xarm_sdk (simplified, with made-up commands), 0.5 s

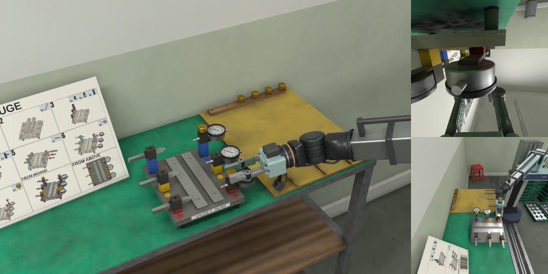R 636 -470 104, 97 -19 -13, 20 98 0, 24. Base. Camera 1103 341 926, -35 -72 -60, -89 45 -3
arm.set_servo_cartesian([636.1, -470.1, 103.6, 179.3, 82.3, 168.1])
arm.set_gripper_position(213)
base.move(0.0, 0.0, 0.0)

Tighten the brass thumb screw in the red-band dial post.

arm.set_servo_cartesian([636.0, -470.0, 101.1, 179.0, 81.2, 167.7])
arm.set_gripper_position(303)
base.move(0.1, 0.0, 0.0)
